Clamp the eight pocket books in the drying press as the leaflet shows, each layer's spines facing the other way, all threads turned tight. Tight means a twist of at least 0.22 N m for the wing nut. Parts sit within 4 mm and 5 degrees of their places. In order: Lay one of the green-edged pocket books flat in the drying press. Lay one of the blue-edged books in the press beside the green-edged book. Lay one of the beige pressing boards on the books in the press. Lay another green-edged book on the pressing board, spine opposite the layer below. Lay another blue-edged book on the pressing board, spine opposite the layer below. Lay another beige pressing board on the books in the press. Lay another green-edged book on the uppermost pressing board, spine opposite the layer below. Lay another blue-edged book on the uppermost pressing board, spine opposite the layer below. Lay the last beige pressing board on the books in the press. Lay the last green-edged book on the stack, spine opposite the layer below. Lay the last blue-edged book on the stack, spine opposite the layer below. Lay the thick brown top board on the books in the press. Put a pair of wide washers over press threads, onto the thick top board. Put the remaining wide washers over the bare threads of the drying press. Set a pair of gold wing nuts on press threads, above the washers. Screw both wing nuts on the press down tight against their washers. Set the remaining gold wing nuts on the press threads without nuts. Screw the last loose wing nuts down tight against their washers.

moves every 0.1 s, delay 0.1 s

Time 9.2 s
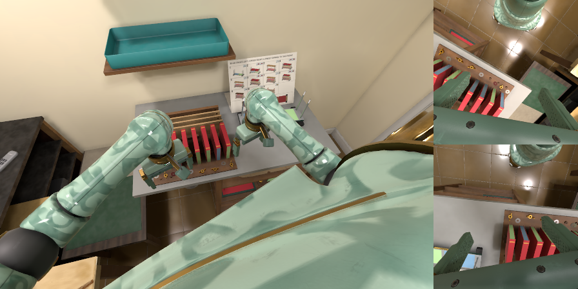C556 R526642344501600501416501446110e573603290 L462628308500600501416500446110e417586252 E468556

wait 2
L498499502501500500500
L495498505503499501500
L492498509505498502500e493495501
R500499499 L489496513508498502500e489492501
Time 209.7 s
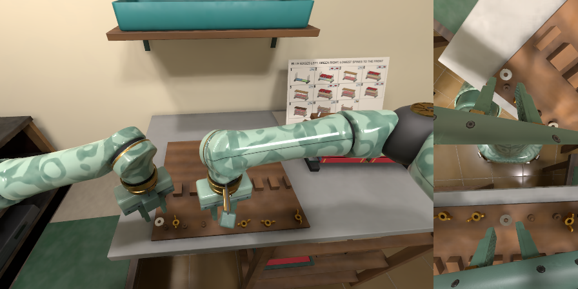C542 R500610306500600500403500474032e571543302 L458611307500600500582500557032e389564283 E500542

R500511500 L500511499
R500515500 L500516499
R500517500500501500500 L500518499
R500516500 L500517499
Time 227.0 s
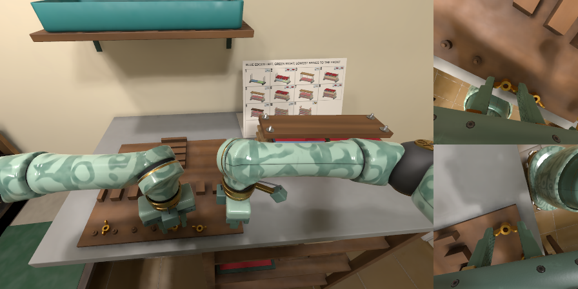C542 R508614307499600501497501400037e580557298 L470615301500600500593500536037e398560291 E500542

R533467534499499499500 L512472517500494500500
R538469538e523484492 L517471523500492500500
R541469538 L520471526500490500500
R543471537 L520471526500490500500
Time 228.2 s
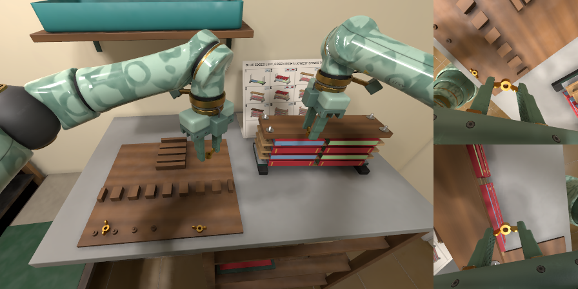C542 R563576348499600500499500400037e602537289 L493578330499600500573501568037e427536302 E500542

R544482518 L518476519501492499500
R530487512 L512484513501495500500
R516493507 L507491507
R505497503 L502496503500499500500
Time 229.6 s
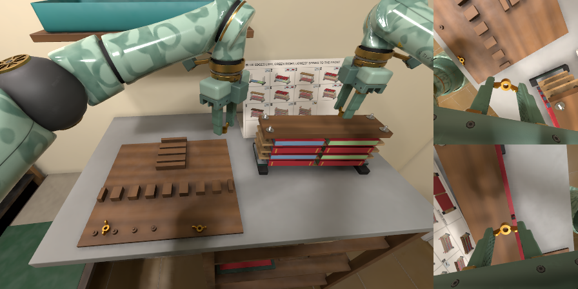C542 R583568357500600500500500400037e600533290 L501568339500600500564501577037e440527302 E500542

B504492500
B508484500
B512476500
B515469500
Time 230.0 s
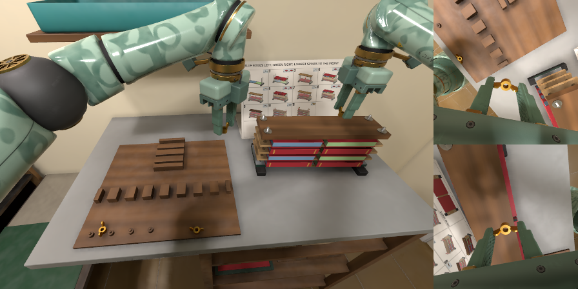C542 R583568357500600500500500400037e601533290 L501568339500600500564500577037e441528302 E500542

B517464500
B519461501
B520460501
B519461500
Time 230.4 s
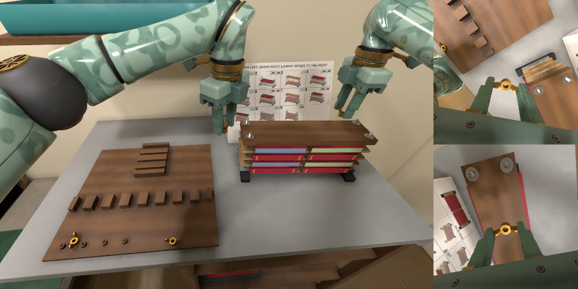C542 R583568357500600500500500400037e602533291 L501568339500600500564501577037e442527303 E500542

B517465500
B514471500
B511477500
B507485500
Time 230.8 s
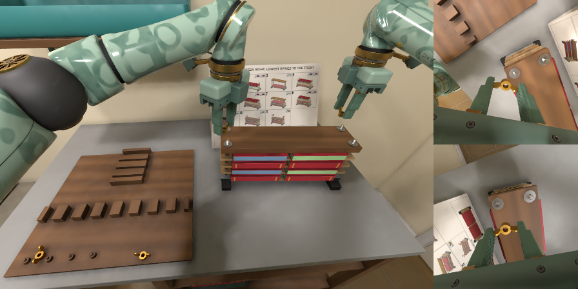C542 R583568357500600500500500400037e600533290 L501568339499600499564501577037e440527302 E500542

hold
hold
hold
hold
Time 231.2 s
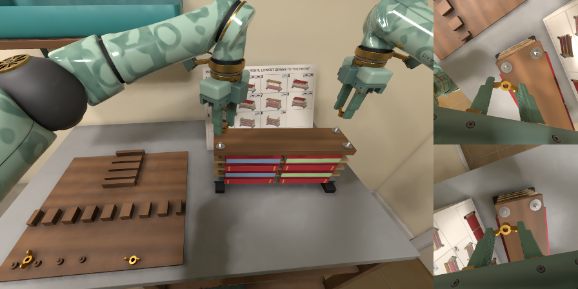C542 R583568357500600500500500400037e601533290 L501568339500600500564501577037e441527302 E500542

hold
hold
hold
R500503499 L499503500
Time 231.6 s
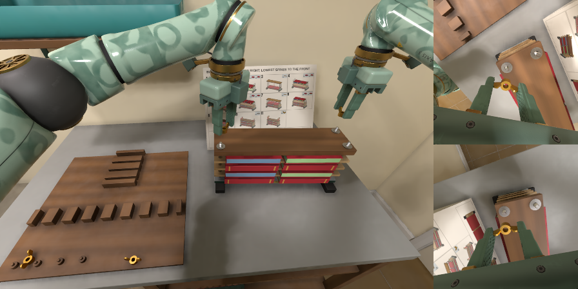C542 R583568357500600500500500400037e600533290 L501568339499600499564501577037e440527302 E500542

R502508500 L498508501
R504515500 L497515502
R505519499 L495519503
R504517499 L496517502
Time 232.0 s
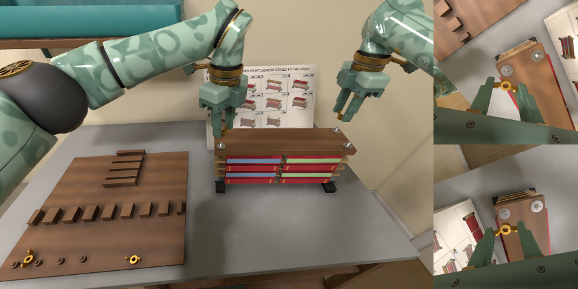C542 R584573357500600500500500400037e602536289 L500572340500600500564501577037e439531303 E500542

R503511500 L497511501
R502505499 L498505500
hold
hold
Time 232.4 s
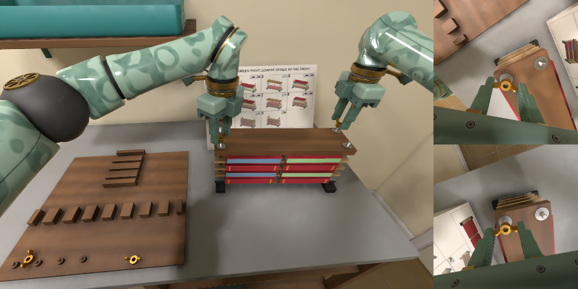C542 R585577357500600500500500400037e602538289 L499577340500600500564501577037e438533303 E500542

hold
R499499500
hold
L501499499
hold
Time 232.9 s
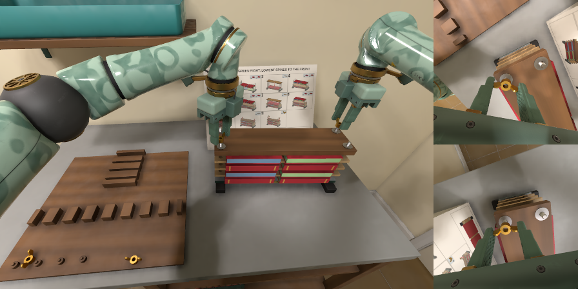C542 R585577357500600500500500400037e602538289 L499577340500600500564501577037e438533303 E500542

L501499500
hold
hold
hold
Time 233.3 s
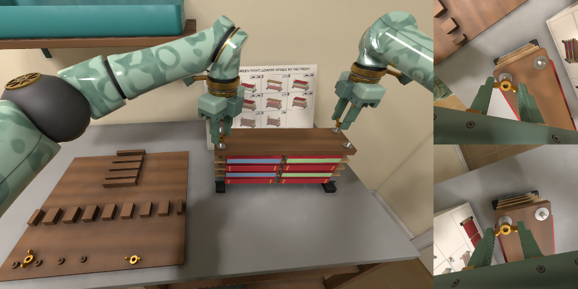C542 R585577357500600500500500400037e602538289 L499577340500600500564501577037e439533303 E500542

R501500499 L499500499
L499501499
R501502500 L499502499
R500503500 L500503499
R499504499 L500503499
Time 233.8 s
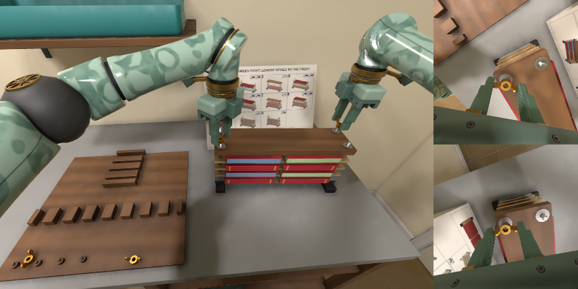C542 R586578357500600500500500400037e602539289 L499578340500600500564501577037e438534303 E500542

R499503499 L500503499
R500503499 L500504500
R500503500 L500504500
R500502500
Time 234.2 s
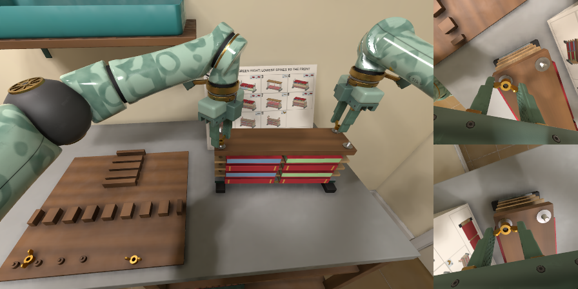C542 R586580357500600500500500400037e603540289 L499579340500600499564501577037e438535303 E500542

L499500499
hold
R500499499
hold
R500501499 L499501500
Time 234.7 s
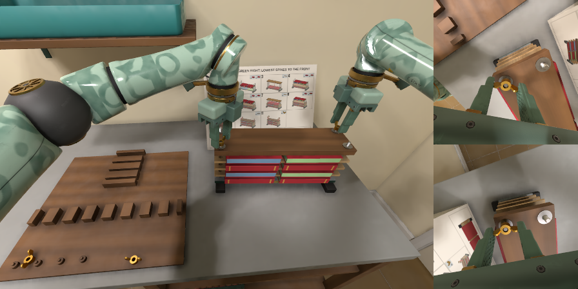C542 R586580357500600500500500400037e602540289 L499580340500600500564500577037e438535303 E500542

R500502499500504500500 L499502500500504500500
R500501499500522500500 L499502500500522500500
R500501499500541500500 L499501500500541500500
R500501499500550500500 L499501500500550500500
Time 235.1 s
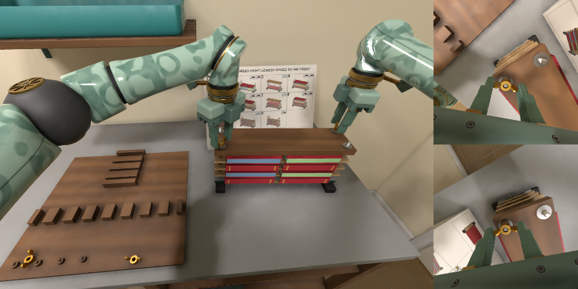C542 R586581357500600500478500402037e603540289 L499580340500600499580501561037e438535303 E500542

R500501499500553500500 L499501500500553500500
R500501499500554500500 L499501500500554500500
R500501499499553500500 L500501500500553499500
R500501498499553500500 L500501500500553499500e499497500
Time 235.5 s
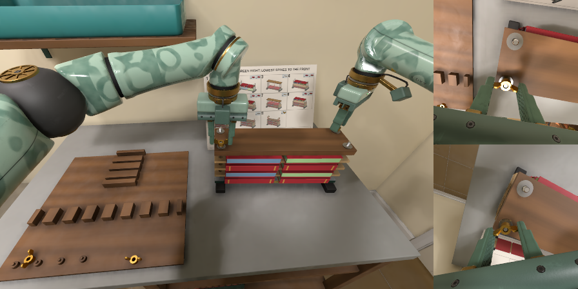C542 R586581357499600501416500446037e603536288 L499580340499600500599501488037e438531303 E500542

R499501498499550499500 L500501500500550499500
R499501498499532500500 L500501500500532499500
hold
R499501498500502500500
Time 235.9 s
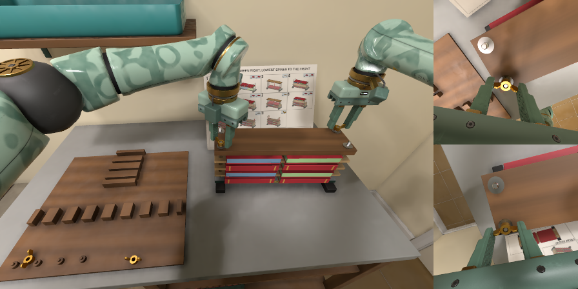C542 R586580357500600501400500499037e603533288 L499580340499600501577501437037e438529302 E500542

L500501500500501500500
hold
hold
R500499499500500500500 L500499499
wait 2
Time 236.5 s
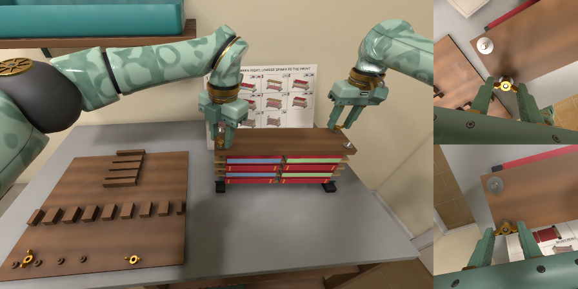C542 R586580357500600501400500500037e604533287 L499580340499600500577501436037e438528302 E500542

hold
R500499499500500500510 L500499499500500500510
hold
hold
L500500500
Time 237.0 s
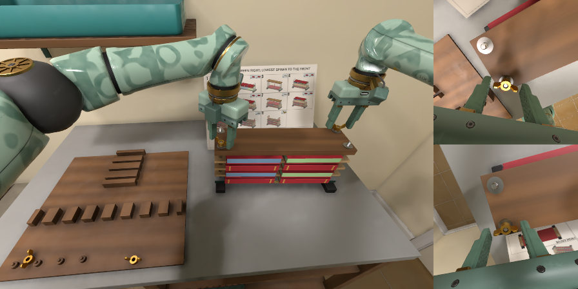C542 R586580357500600501400500500047e604533287 L499580340499600500577501436047e438528302 E500542

R500500501
R502498511499497500500 L509499506505497500500
R506496522499494500500 L520497513511494500500
R515497519500493500500 L525497506511493500500
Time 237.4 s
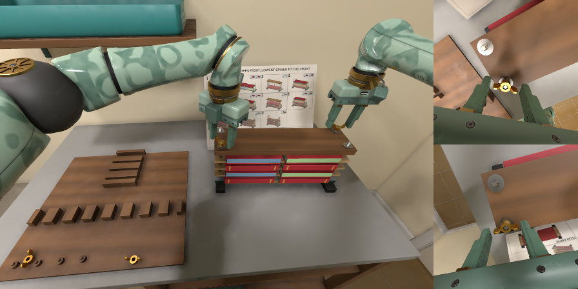C542 R586580359500600500400500498047e602533289 L501580341499600503578503437047e439528302 E500542

R524498508501492500500 L524499491509492500500
R525498495501491500500 L517499480506492499500
R519498486500492499500 L506498477503492499500
R511499482500492499500 L496499479500492499500
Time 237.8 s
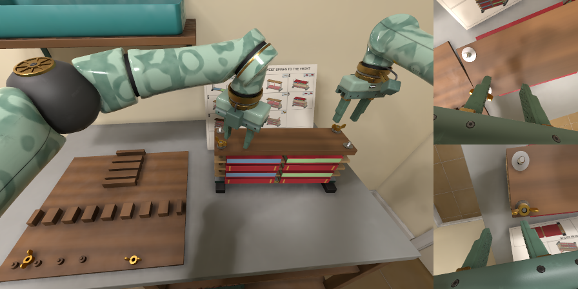C542 R595579363499600500401499486047e597533292 L510579339498599516584510447047e444528302 E500542

R505500481500492500500 L491500482500492499500
R497500480500492500500 L485500486500492499500
R487499482500492500500 L480499494500492499500
R479499492500492500500 L480499507499492498500
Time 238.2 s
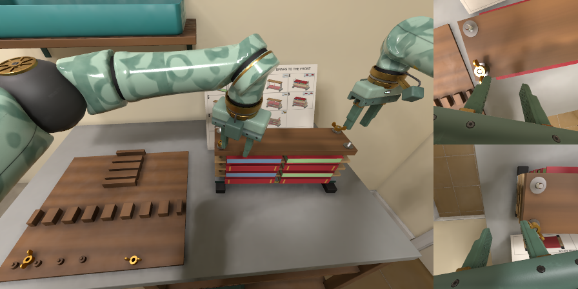C542 R596579355500600501404500473046e608534284 L506579332498599517591509459047e436528302 E500542

R476499503499492500500 L484500517499492499500
R479499512499491501500 L491500522500491499500
R485499519500491501500 L500500523501491499500
R493500523500492501500 L510500522501492499500
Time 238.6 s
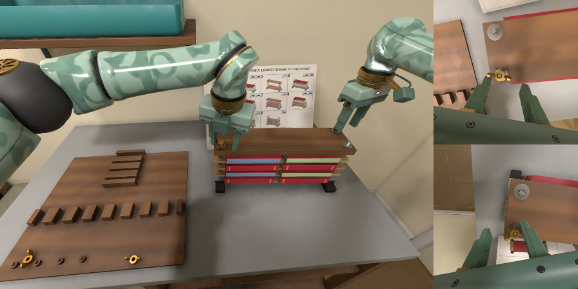C542 R588579357500600500408500461046e603535289 L501579339499599516596506471047e436529303 E500542

R501500525500492500500 L518500518500492499500
R512500519500492500500 L522499507500492499500
R519500511501492500500 L522499495501492499500
R521500499501492499500 L516499486501493499500
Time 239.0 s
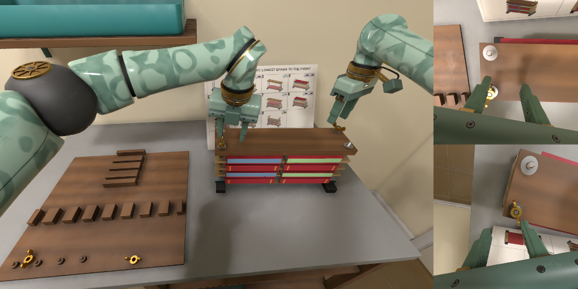C542 R590579366499600499413499450047e593535295 L508579344498599515598505483047e447529302 E500542

R518500489501492499500 L508499480501493498500
R513500482501492499500 L499499478501492498500
R508499478500492500500 L492499478500492499500e483505502
R497499479500492500500 L485499485500492499500
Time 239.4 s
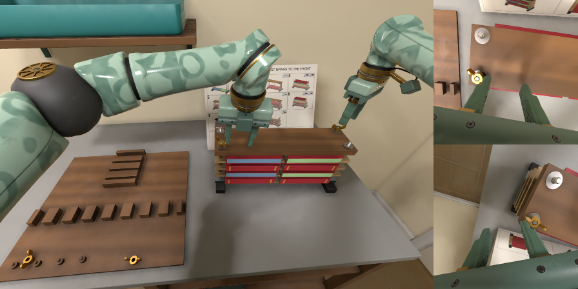C542 R596579362500600501419500442046e599536290 L511579338499599517600503493047e444530302 E500542

R485500483499492500500 L478500496500492499500
R478500493499492500500 L478500509499491499500
R476499504499492500500 L485499518499491499500
R477499513500492500500 L492499523500492499500
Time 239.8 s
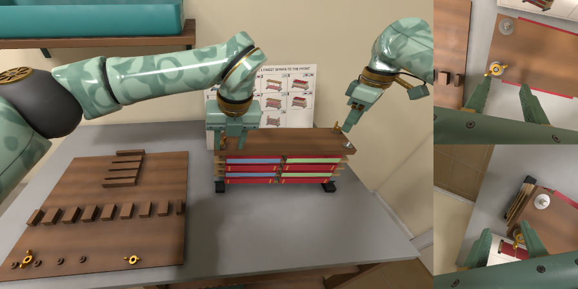C542 R592580356500600500426500432046e605537287 L503579336498599516600501505047e436531303 E500542

R481499518500492501500 L498500526501492499500
R490499522500492501500 L506500523501492499500
R502500523500492500500 L516500515501493499500
R513500515501492500500 L521499503501493499500
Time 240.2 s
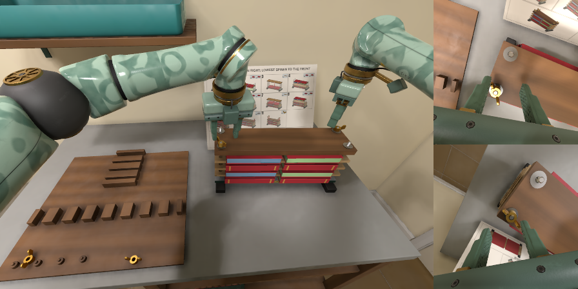C542 R585579365500600499436499423047e592536295 L504579347498599515598499519047e444532302 E500542

R520500507501492500500 L521499493501492499500
R522500498501492499500 L517499485501492498500
R520499492501492499500 L511499481501492498500
R514499485500492499500 L501499479500492498500
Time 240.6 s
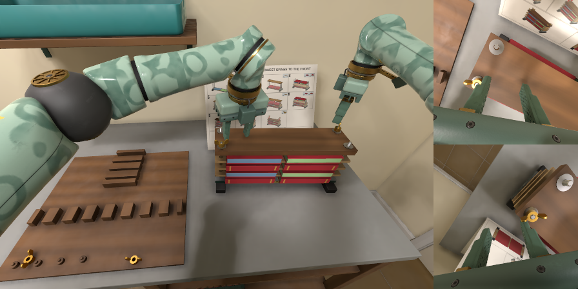C542 R592580367499600500446500416047e593536295 L511579344498599516595497530047e447532302 E500542

R506500479500492500500 L491499480500492499500
R493500479500492500500e527502482 L481500488500492499500
R483499483500492500500 L477500497499492499500
R477499491499492500500 L478499507499491499500
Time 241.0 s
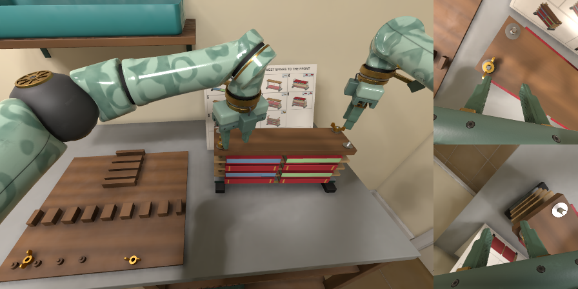C542 R593580360500600501455501411046e601538289 L507579338498599517592495540046e440533302 E500542

R475499501499492500500 L483499516500491499500
R477500511499491501500 L490499522500492499500
R481500517500492501500 L496500525500492499500
R492500521500492500500 L507500521500492499500
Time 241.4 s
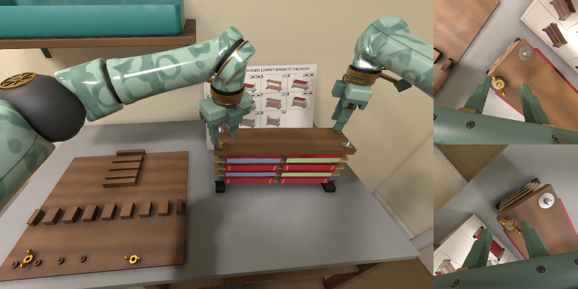C542 R584580361500600500467500406047e599538291 L501579344498599516586493551047e437533303 E500542

R503499522501492500500 L517499514501492499500
R512499515501492500500 L520499504502493499500
R519500506500492500500 L519500493501493498500
R522500497500492499500 L516500484501492498500
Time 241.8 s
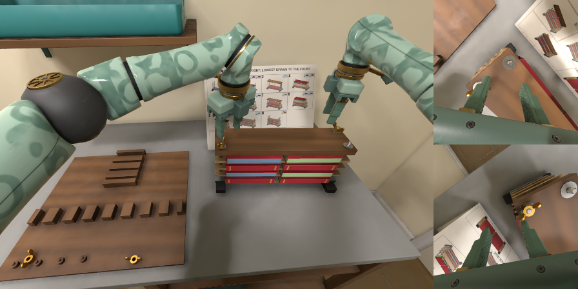C542 R585580369499600500480500402047e587536297 L506579349498599516578492562047e447533302 E500542

R522500492501492499500 L512499480501492498500
R516500485501492500500 L503499478500492499500
R504500478501492500500 L490499480500492499500e481507503
R491499478500492499500 L480500489500492498500
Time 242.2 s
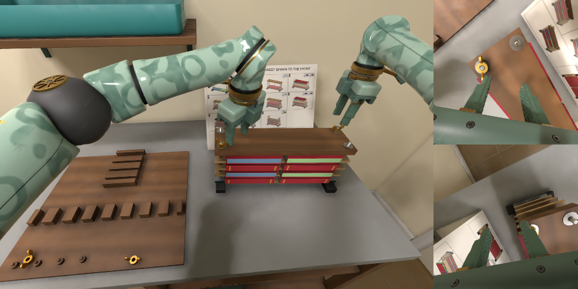C542 R592580366499600500490500400046e593538294 L509579343498599516571490570047e445534302 E500542

R481499483499492500500 L476499500500491498500
R475499491499492501500 L476499508499491499500
R474499497499492501500 L478499513499492499500
R480499496500494500500 L482500509497495500500
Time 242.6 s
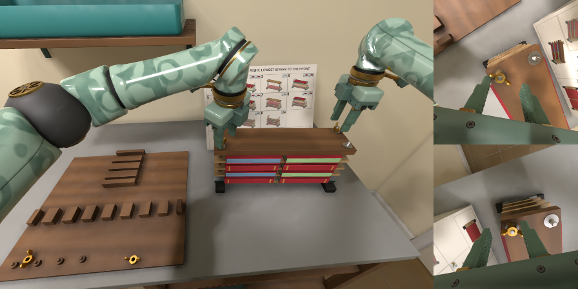C542 R586580359500600500502500400046e600540290 L501579342499599516561488578047e436536303 E500542

R491499491500496500500 L488501499493497500500
R507503491500481500500 L501505490491482498500
R516508497500462500500 L511509488490461497500
R513508501500467500500 L511508492493466499500
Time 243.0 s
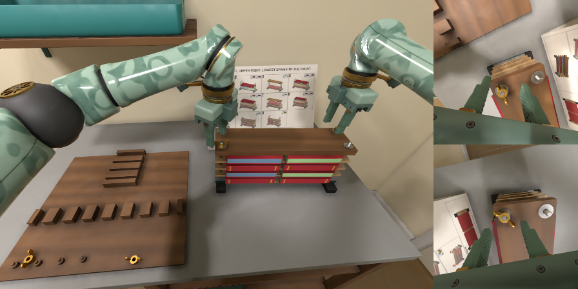C542 R582580357500600501518501402047e602541289 L497580342499600507549494587047e435537303 E500542

R505503501500485500500 L505503497497485500500
R501499499500497500500
hold
hold
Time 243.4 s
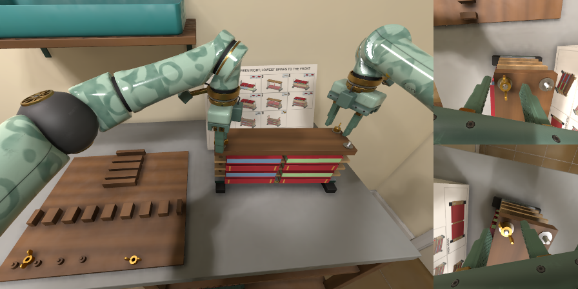C542 R586582357500600500547500412047e603544289 L500582340499600500520500598047e439539303 E500542

hold
L499500500
hold
hold
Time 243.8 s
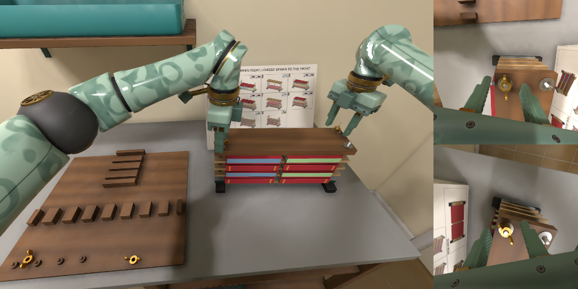C542 R586583357500600500547500412047e603544289 L499582340499600500520500598047e438539303 E500542

L500500499
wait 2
R500499500500500500492 L500499500500500500492
hold
L500500499500500500492
